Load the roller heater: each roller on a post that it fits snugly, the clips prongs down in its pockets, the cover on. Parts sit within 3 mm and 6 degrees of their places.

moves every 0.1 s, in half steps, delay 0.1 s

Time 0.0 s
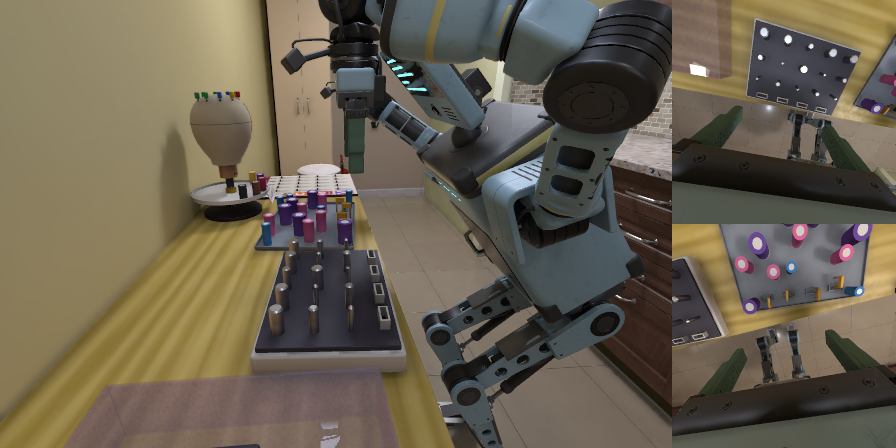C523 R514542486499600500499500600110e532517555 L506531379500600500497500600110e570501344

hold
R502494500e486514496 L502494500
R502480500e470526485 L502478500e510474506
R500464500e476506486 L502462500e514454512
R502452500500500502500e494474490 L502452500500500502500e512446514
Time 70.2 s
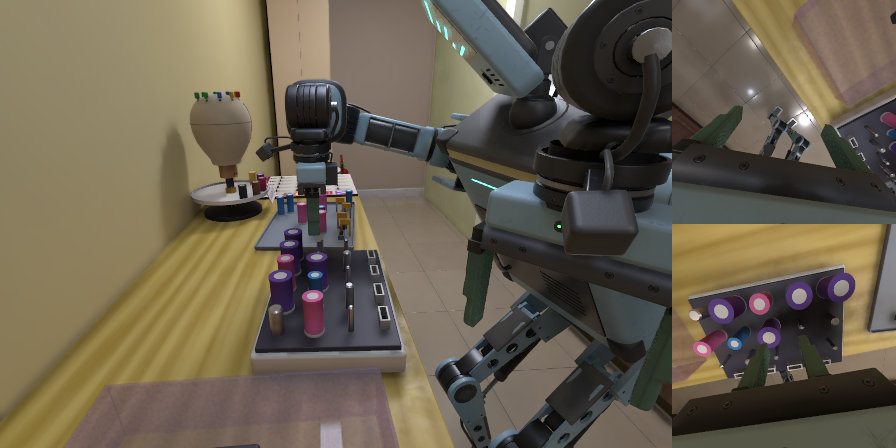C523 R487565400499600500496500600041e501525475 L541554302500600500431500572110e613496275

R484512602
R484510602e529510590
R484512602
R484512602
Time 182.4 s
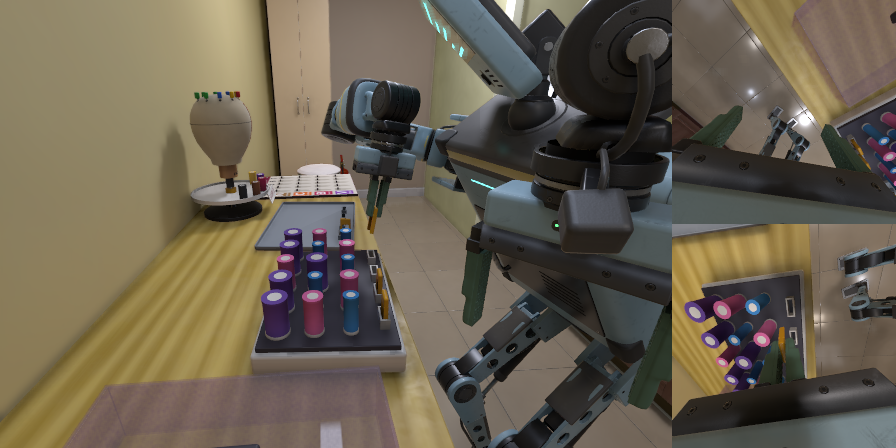C523 R517565408481598490598519506006e503526485 L541554303500600500431500572110e613497274

R506560465498508501500
R500550487
R499532498
R501514502
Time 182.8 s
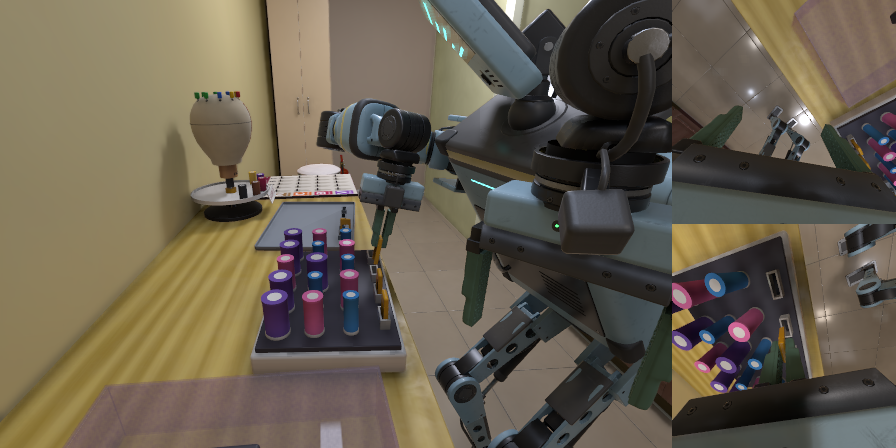C523 R518577399480597490598520498006e500531475 L541554303500600500431500572110e613497274

hold
R500500500
hold
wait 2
R500502500498500501500e501496504
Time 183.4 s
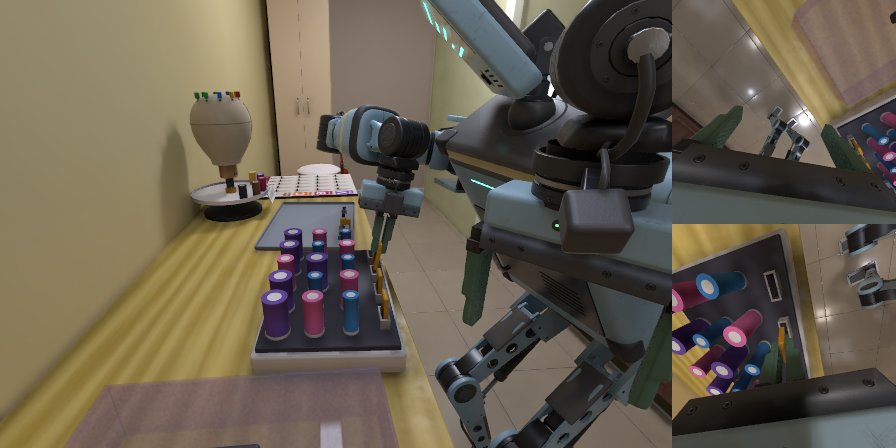C523 R518578399480597490598520498006e500532475 L541554303500600500431500572110e613497274

R500506500e501496504
R501508502
R501510502
R503508503
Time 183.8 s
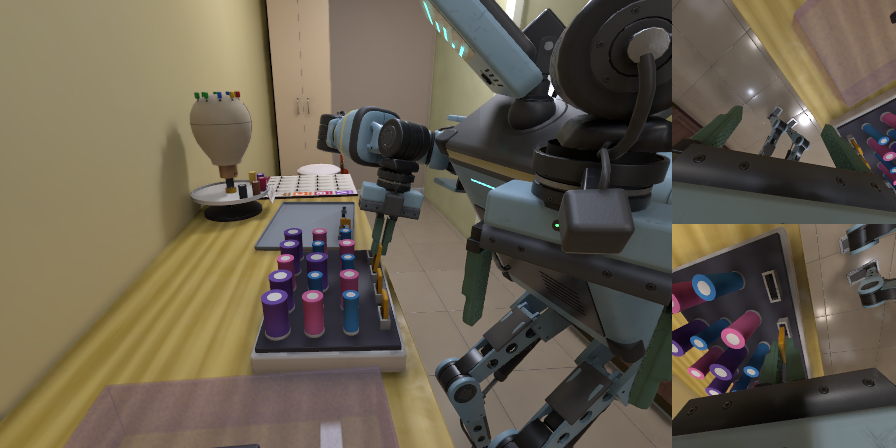C523 R518580399479597489598520498006e500532476 L541554303500600500431500572110e613497274

R504504507
R502504508501500497500
R501506504505500490500
R498506501508500485500
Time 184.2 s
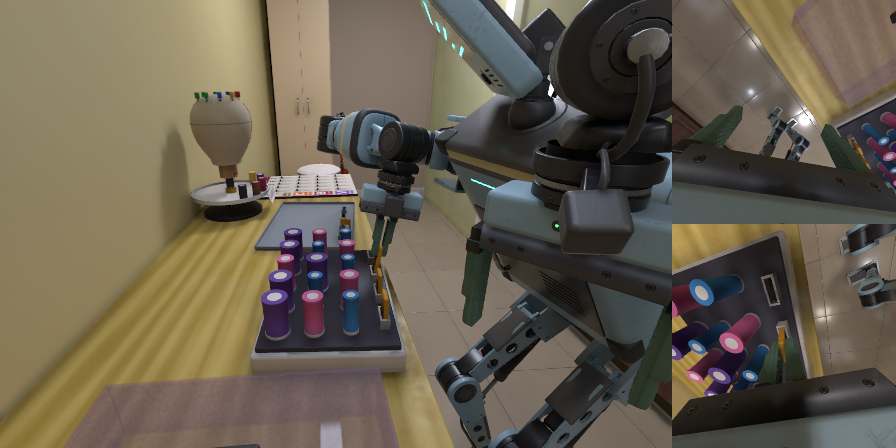C523 R519581400480597489598520498006e500533476 L541554303500600500431500572110e613497274

R497508499508500485500
R497508499506500487500
R497508499506500487500
R497508497506500487500
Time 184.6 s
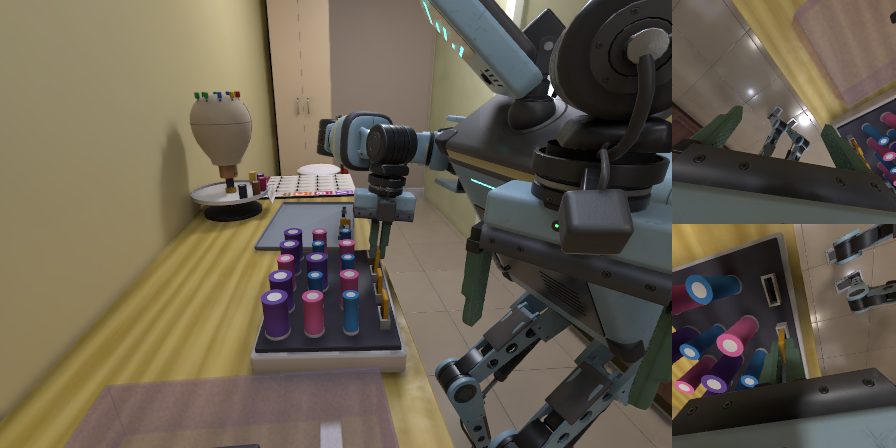C523 R518582399490599494600510499006e499535476 L541554303500600500431500572110e613497274

R497508497506500487500
R499508496504500492500
R499510498503500495500
R497510499
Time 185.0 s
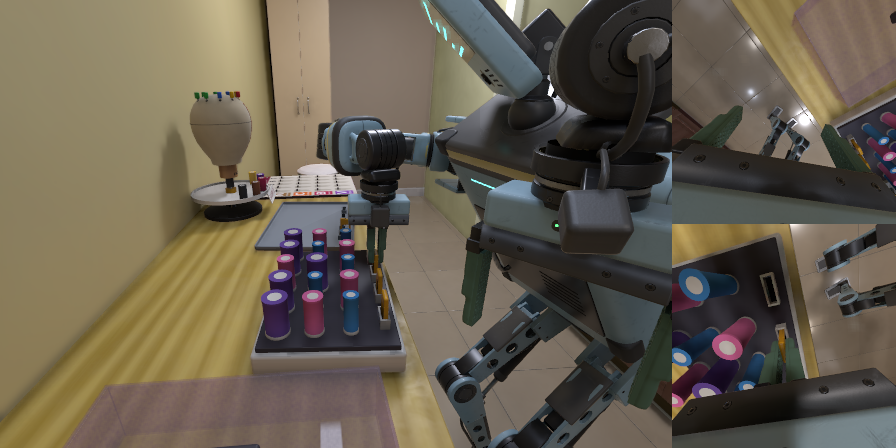C523 R517584399498600498600502499006e499537474 L541554303500600500431500572110e613497274

hold
R498504501500500500500
hold
hold
R500500500500500500500
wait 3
R500500500500500500511
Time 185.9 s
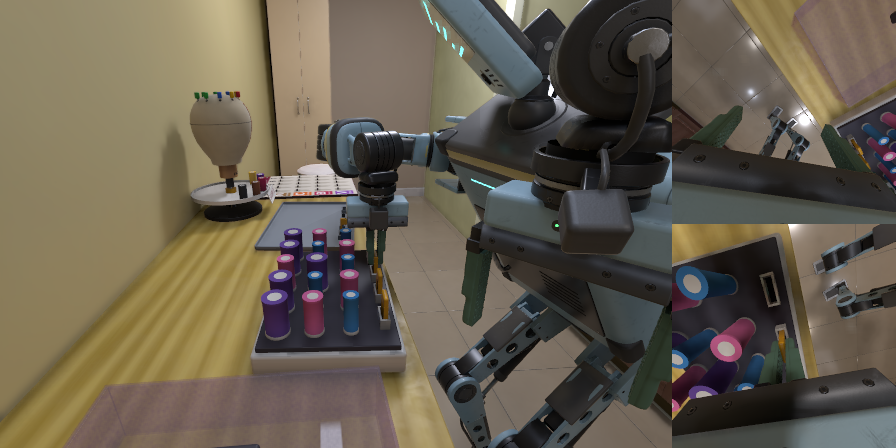C523 R517584399499600499600501500006e499537474 L541554303500600500431500572110e613497274

hold
hold
hold
R500496500
R498478501
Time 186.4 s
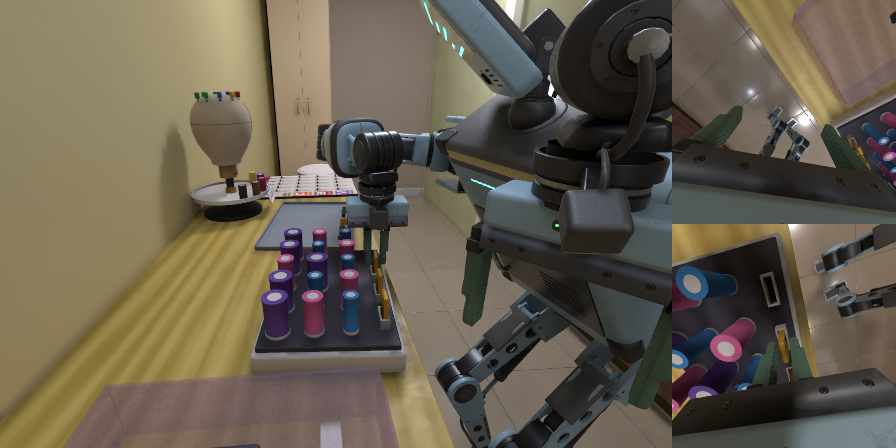C523 R517584399499600499600501500017e499537474 L541554303500600500431500572110e613497274

R498454501
R499428503
R499414509500500500503
R494438540500492500500
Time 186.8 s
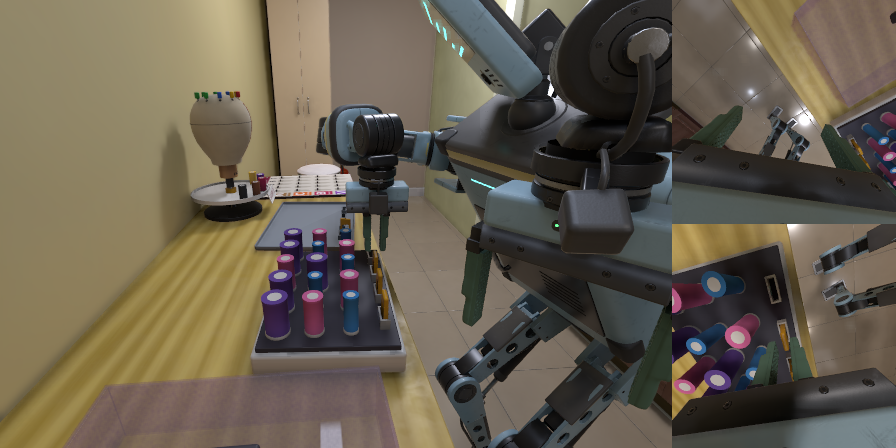C523 R517575399499600499600501500017e499532473 L541554303500600500431500572110e613497274

R489472571500480500500
R487496578500472500500e514510577
R488508569500468500500e521498571
R490510562502464499500e524490570
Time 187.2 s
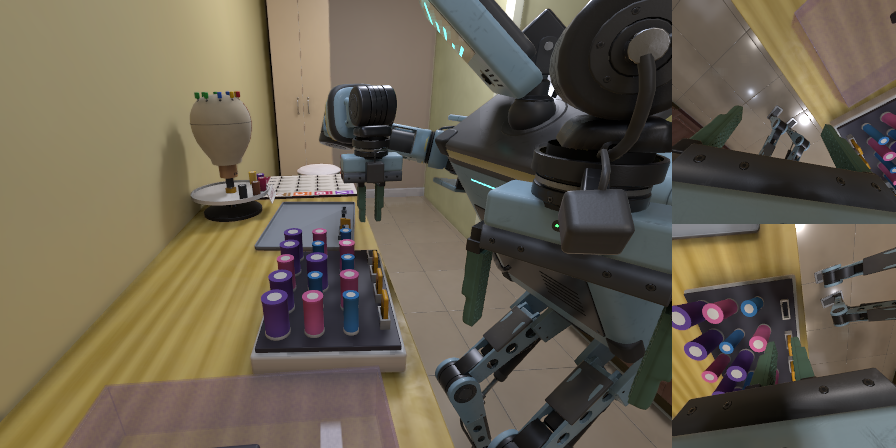C523 R515566412499600499599501513020e502530486 L541554303500600500431500572110e613497274

R492508559502464499500
R492510559500466500500
R490510562500466500500
R490508562503464501500
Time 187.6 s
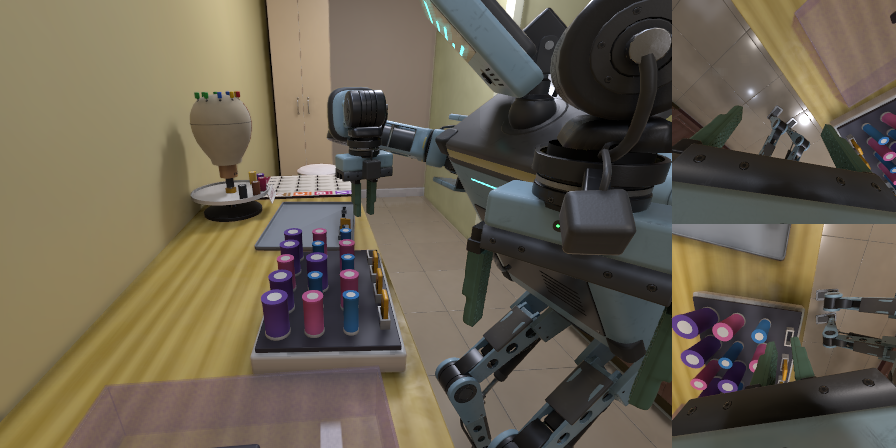C523 R513568425500600499592501539020e507531500 L541554303500600500431500572110e613497274

R490508560503464501500
R490510560500466500500
R490510562500466500500
R490508562502466499500
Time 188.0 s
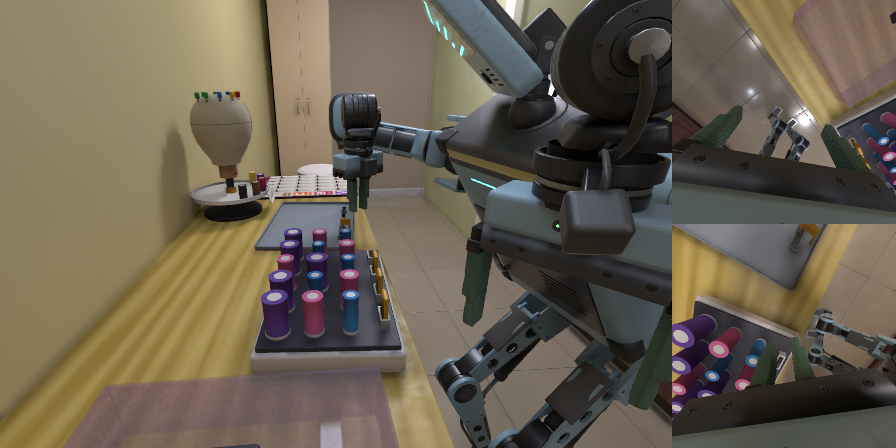C523 R511570439499600499578501562020e514536513 L541554302500600500431500572110e613497274

R490508560502464499500e542506554
R490510560500464500500
R490508562500464500500
R490508562500466500500
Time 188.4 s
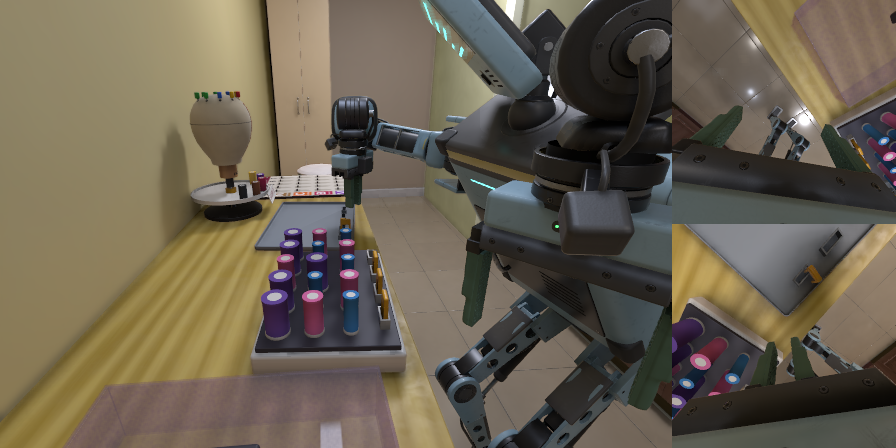C523 R509572453499600500559501581020e524538525 L541554303500600500431500572110e613497274

R490510560502466499500
R492512559503464501500
R492518559501464502500
R491534557500468500500
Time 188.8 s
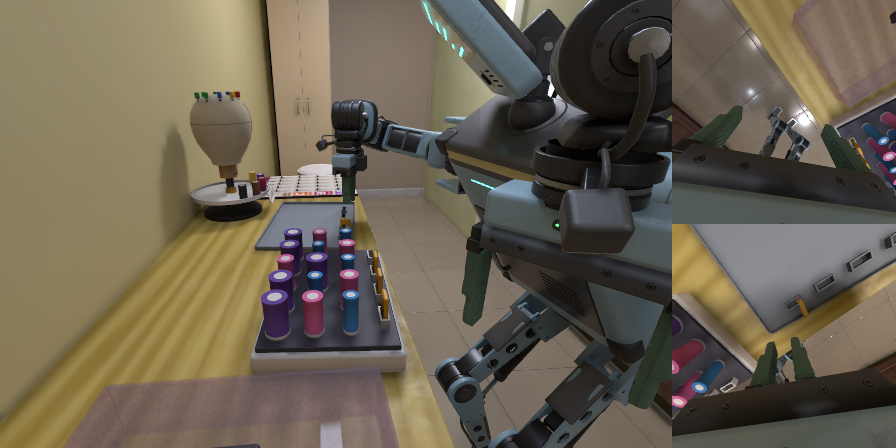C523 R507575466499600500535500594020e535541534 L541554303500600500431500572110e613497274

R490550554500472500500
R494554533500482500500
R498548513
R499528503
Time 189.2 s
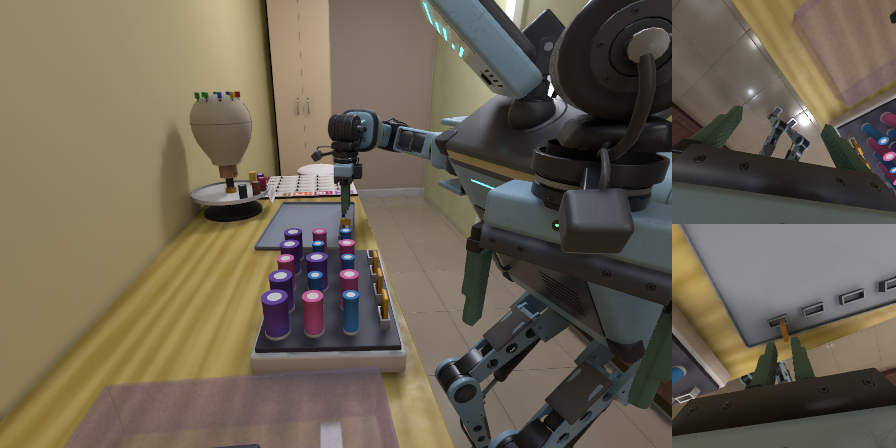C523 R505584477500600500516500599020e546543541 L541554303500600500431500572110e613497274

R500512500
hold
hold
hold
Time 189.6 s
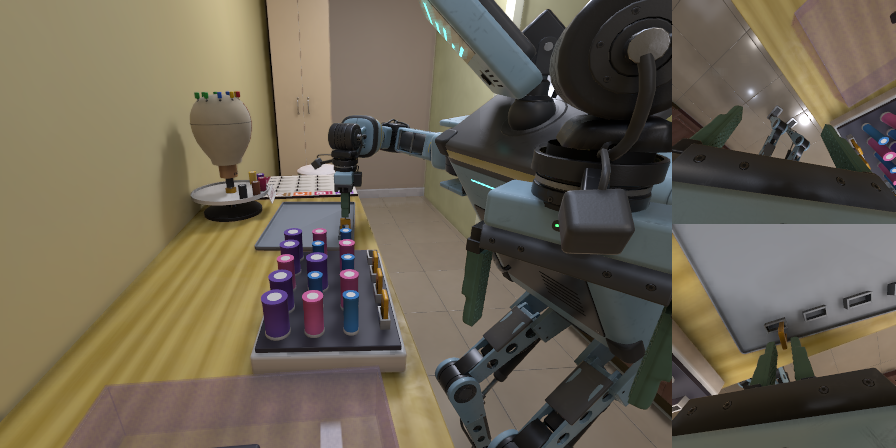C523 R505588477499600500516500599020e547544541 L541554303500600500431500572110e613497274

R500520500
R499538498
R499536498
R502526499
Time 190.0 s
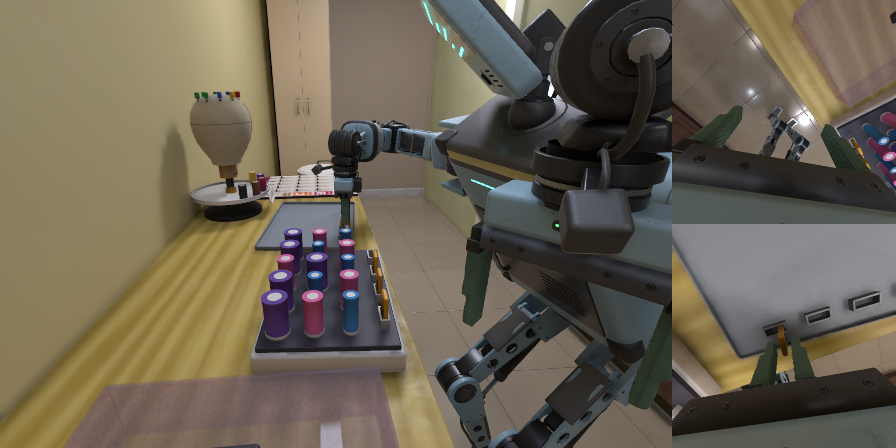C523 R505594477499600500516500599020e547545541 L541554303500600500431500572110e613497274

R502514499
hold
hold
R500498500500498500479
hold
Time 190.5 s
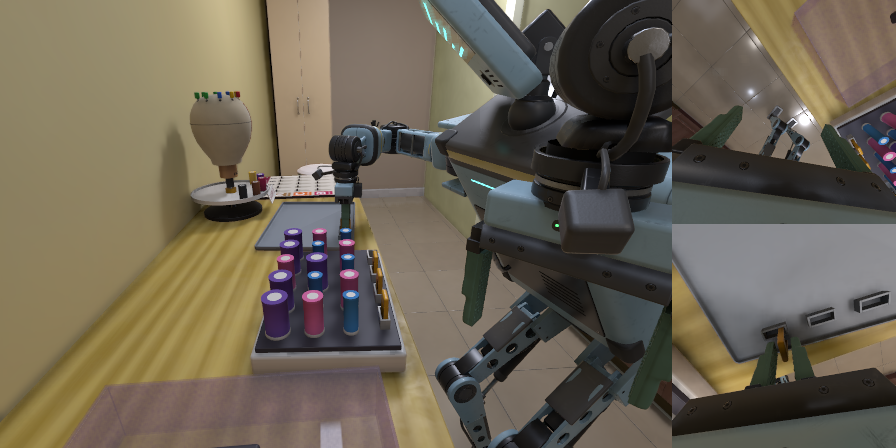C523 R505596477499600500515500599020e548545541 L541554303500600500431500572110e613497274

hold
hold
R498496501
R499478498
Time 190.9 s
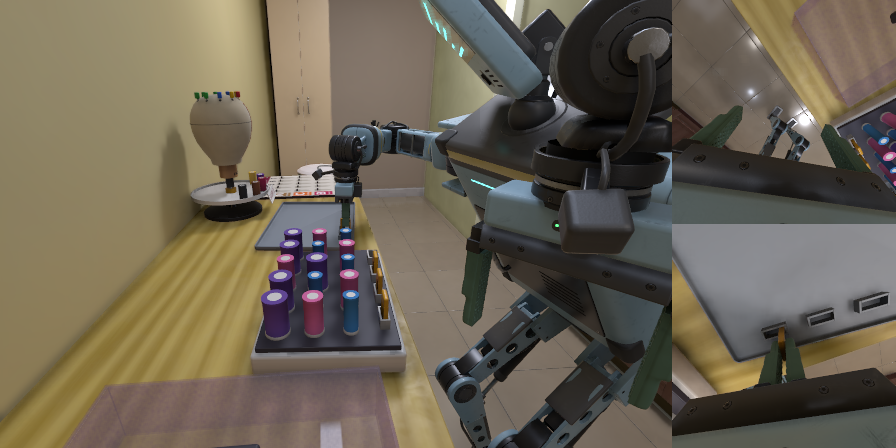C523 R505596477499600500515500599007e548545541 L541554303500600500431500572110e613497274

R499454498500504500500
R501432496498514501500
R501420491496522501500
R503424489496530501500
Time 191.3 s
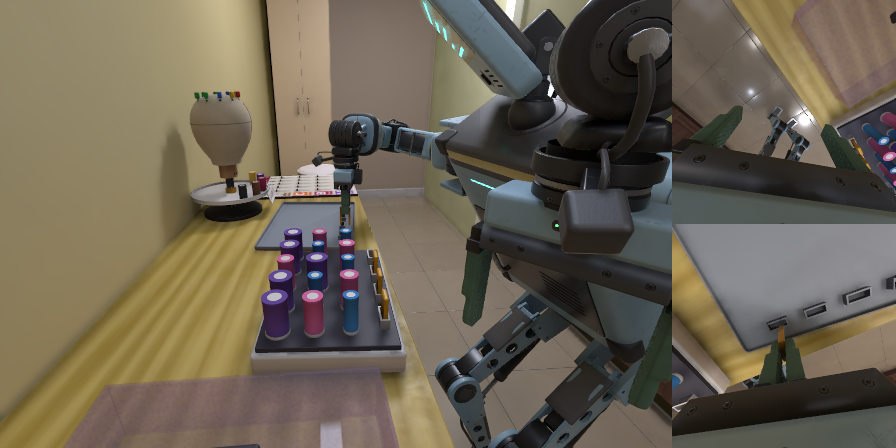C523 R505584476499600499522501598007e547544541 L541554303500600500431500572110e613497274

R503434484494534502500
R505442477494534502500
R507446468494534502500
R507456458494534502500e466482479 Le500498500
